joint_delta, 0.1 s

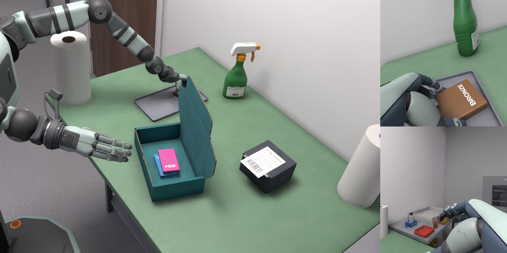R joints 161 74 53 142 66 39 23, 486 -282 373, 77 38 -51, 61 -68 41, 81, tips 13 -10 103, 18 89 104, 3 90 105, -11 90 102. L joints 108 24 6 71 11 11 38, 666 392 15, 41 -28 -87, -54 -84 1, 32, tips 14 -9 105, 17 -70 106, 5 -37 58, -9 -34 52. Torso joints 825. Base. Camera 596 -931 1017, 6 75 -66, 99 1 10

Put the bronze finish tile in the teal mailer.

R499497500499500500502500 L494500500498498504500485t502469493i499531492m500500498r500500498 B500500500
